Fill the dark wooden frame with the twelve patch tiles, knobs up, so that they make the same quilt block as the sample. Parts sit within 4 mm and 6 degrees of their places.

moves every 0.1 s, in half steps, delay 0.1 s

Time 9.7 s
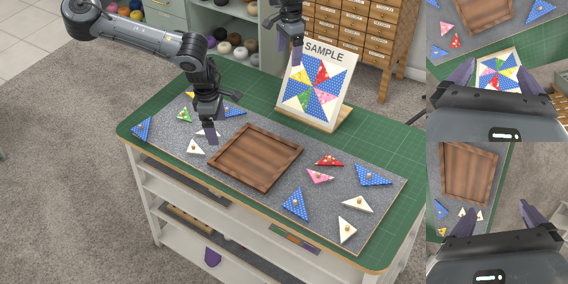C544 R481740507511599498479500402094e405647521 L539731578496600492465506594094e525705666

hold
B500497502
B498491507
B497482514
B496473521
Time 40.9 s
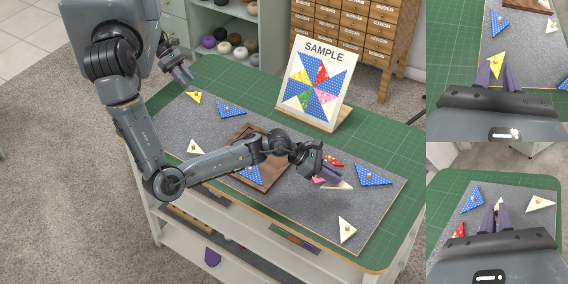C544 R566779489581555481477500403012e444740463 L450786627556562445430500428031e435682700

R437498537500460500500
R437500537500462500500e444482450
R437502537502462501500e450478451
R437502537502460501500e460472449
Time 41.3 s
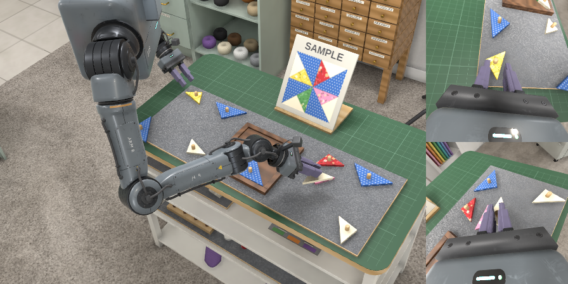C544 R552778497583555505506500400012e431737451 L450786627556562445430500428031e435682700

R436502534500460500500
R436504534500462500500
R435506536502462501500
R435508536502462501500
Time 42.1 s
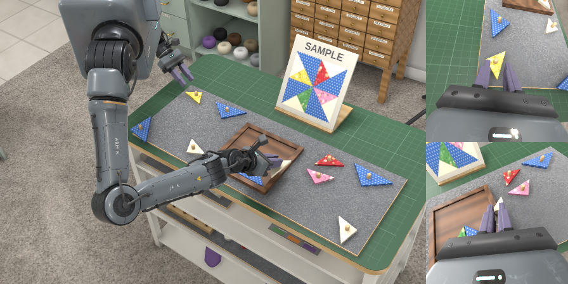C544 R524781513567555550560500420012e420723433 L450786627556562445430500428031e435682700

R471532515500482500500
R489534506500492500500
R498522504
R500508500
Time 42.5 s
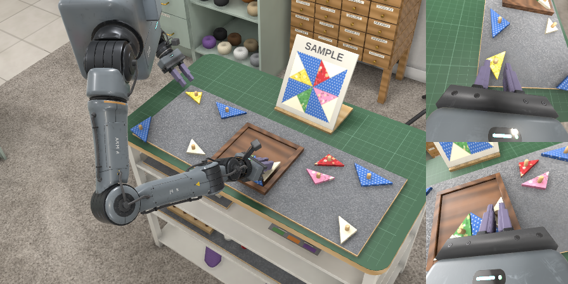C544 R518788516560555558569501428012e420722432 L450786627557562445431500428031e435682700

hold
hold
R499504497500504500500
R499508497500506500500
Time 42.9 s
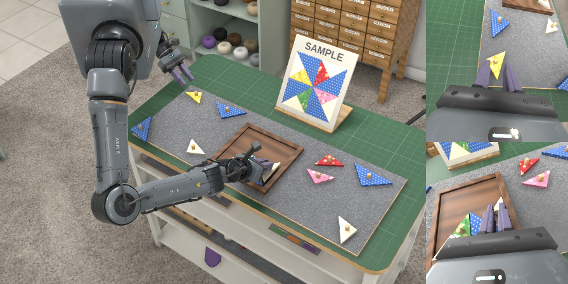C544 R518788516560555557569500427012e420723432 L450786627557562445431500428031e435682700

R498512499
R499512497
R499510493
R497506488
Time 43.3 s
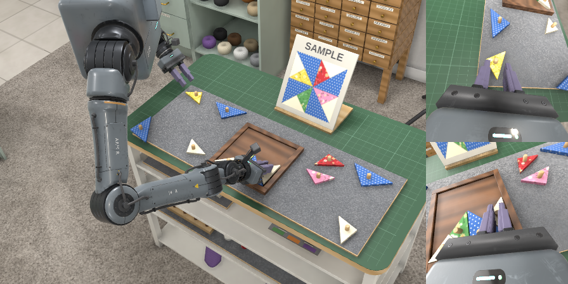C544 R518791515562555556567500426012e419724433 L450786627557562445431500428031e435682700

R498504490
R500504496
R501502498498502499500
hold
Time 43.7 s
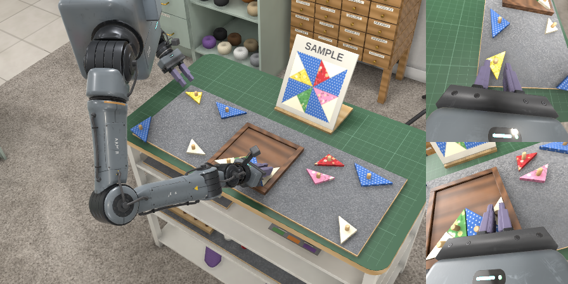C544 R517792514562555556567500426012e419723432 L450786627557562445431500428031e435682700

hold
R501500498500500500512
hold
hold
hold
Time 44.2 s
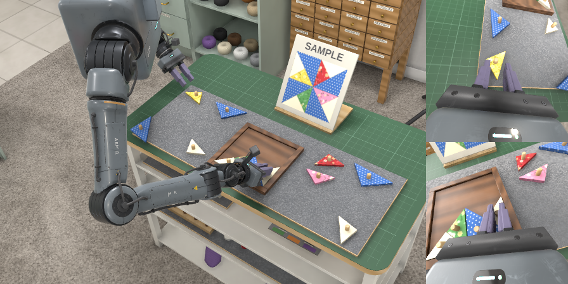C544 R517792514562555556567500426012e419723433 L450786627557562445431500428031e435682700

hold
hold
hold
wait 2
R499480502500500500506
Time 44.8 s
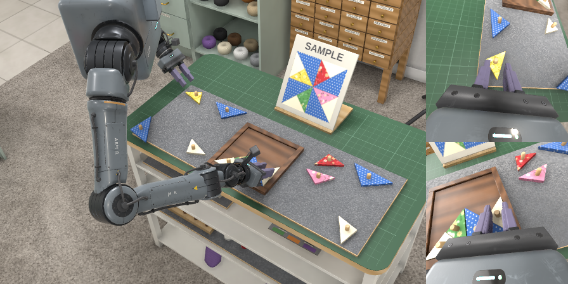C544 R517792514562555556567500426024e419723433 L450786627557562445431500428031e435682700

R494462504500498500500
R465464519500488500500
R431478536499476502500
R409486549499470502500
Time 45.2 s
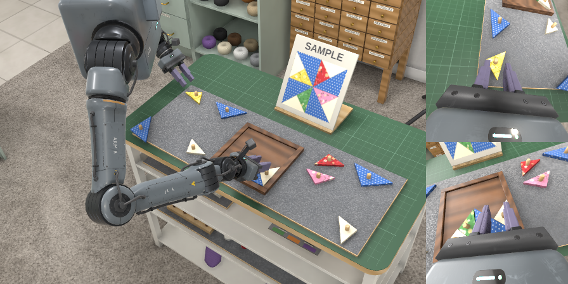C544 R512785517558556559571500430030e418720430 L450786627557562445431500428031e435682700

R403492552499466502500e483482488
R402494554500464500500
R402494554500466500500
R401496553499466502500
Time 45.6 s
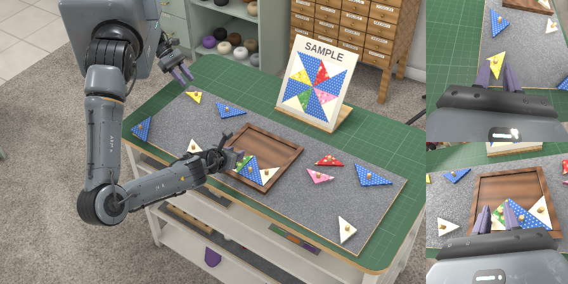C544 R491783528541556572587500450030e415716427 L450786627556562445431500428031e435682699

R401498553499464502500
R402498552500466500500
R402498552500466500500
R402500552497466501500
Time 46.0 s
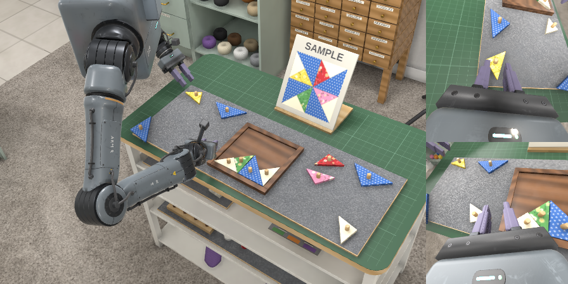C544 R469783540521557579597500474030e414715426 L450786627557562445431500428031e435682699

R403500552497466501500
R403500552500466500500
R402500552500464500500
R402502552499466502500
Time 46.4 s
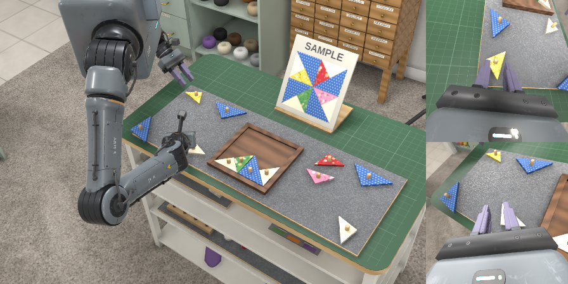C544 R447783552500558581600500500030e414719430 L450786627557562445431500428031e435682699

R403502552497466501500e537530526
R402504550497466501500e574526521
R406506547498466499500e582526529
R413508541500468500500e570528539
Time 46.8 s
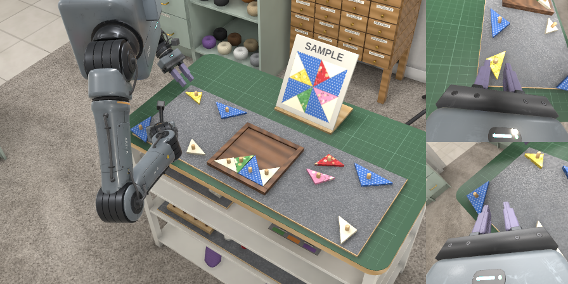C544 R425783563479559578596500526030e422726436 L450786627557562446431500428031e435682700

R423508537499472502500e555528543
R445512528497480501500e540524538
R466512517500488500500e530514527
R483510508500494500500e517506512
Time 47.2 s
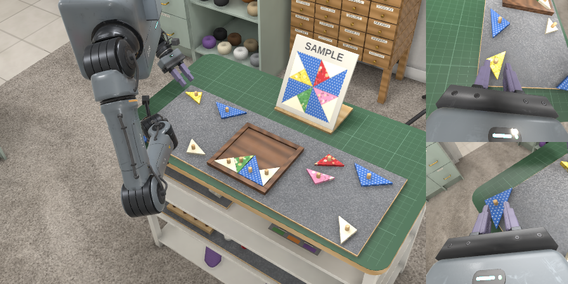C544 R410786571465560572590500543030e434732444 L450786627557562446431500428031e435682700

R495502502e505502504
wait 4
R502500501
hold
hold
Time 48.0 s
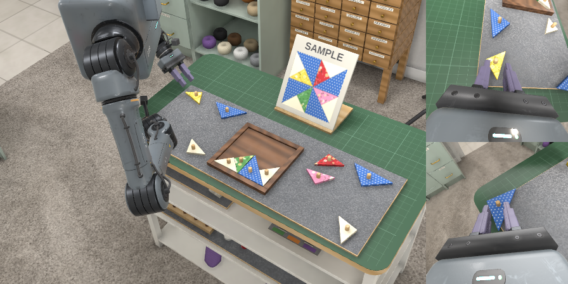C544 R409786571464559572589500545030e436733446 L450786627557562445431500428031e435682699

hold
R494506513500500500496
R488514525e511514525
R485520533e521516532
R486522531e518516533
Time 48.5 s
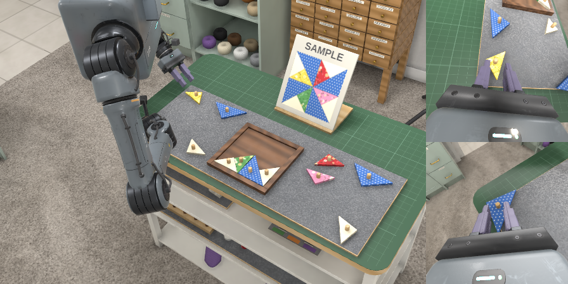C544 R408788574464559572589500545030e437735449 L450786627557562445431500428031e435682699

R487522525e513514528
R489520519e512510523 L500500500
R494516513e510506516
R497512507e507504510
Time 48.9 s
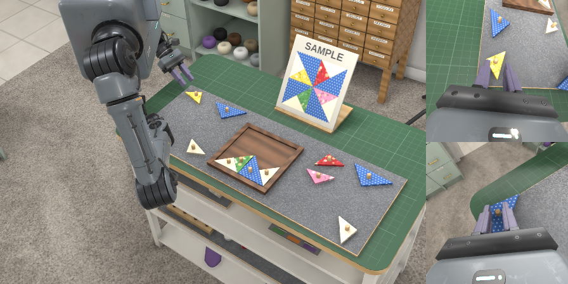C544 R405793580464559572589500545026e440738455 L450786627556562445431500428031e435682700

Re503502503
hold
hold
R500500500500500500474
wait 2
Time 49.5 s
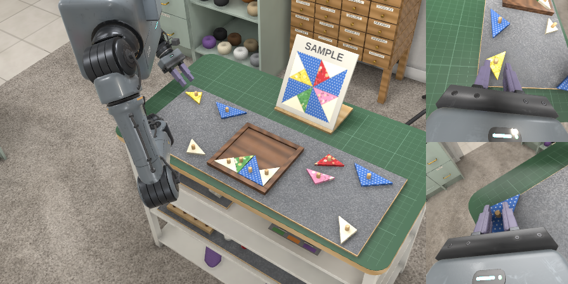C544 R404794581464559572589500545026e441738457 L450786627557562445431500428031e435682700

hold
hold
hold
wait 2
R500480500
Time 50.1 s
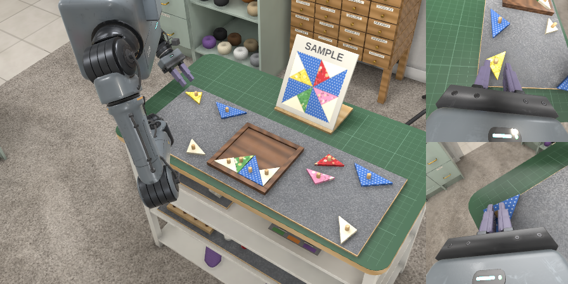C544 R404794581464559572589500545012e441738457 L450786627557562445431500428031e435682700

R503458499500502500500
R516446494500508500500
R532444488500514500500
R552458478500524500500
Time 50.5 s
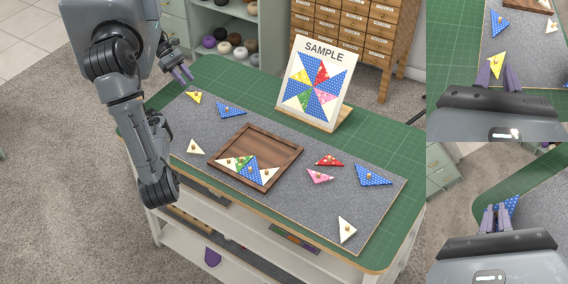C544 R406786580466559573591500542012e442737454 L450786627556562445431500428031e435682700

R571474471500532500500
R577486467500534500500
R579492468500536500500
R580494470500538500500
